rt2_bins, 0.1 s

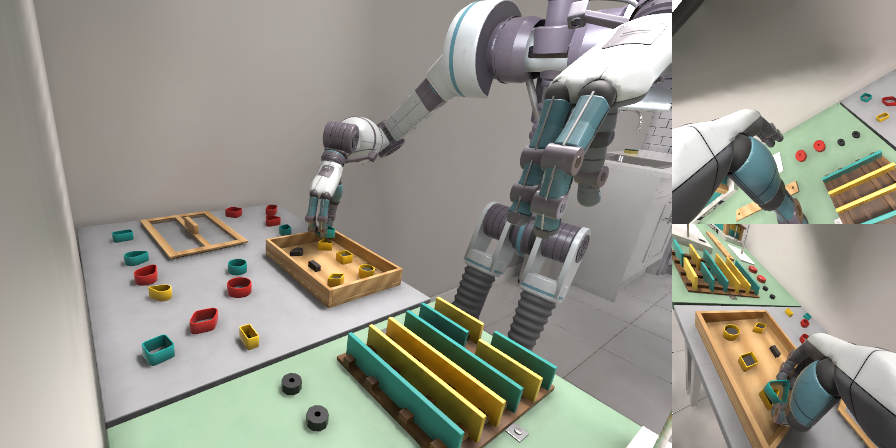R 417 -317 74, 1 0 -100, 90 44 0, 34, tips 22 30 153, 34 85 155, 9 83 154. L 598 280 333, 0 0 -100, -100 0 0, 119, tips 22 14 152, 30 -130 154, 6 -130 154. Base. Camera 991 404 416, -61 -72 -34, -78 63 7

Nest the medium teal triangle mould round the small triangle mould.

0 128 129 125 128 128 121 215 128 128 128 128 128 128 128 128 128 128 128 128 128 128 128 0 128 128 128 128 128 128 128 128 128 128 128 128
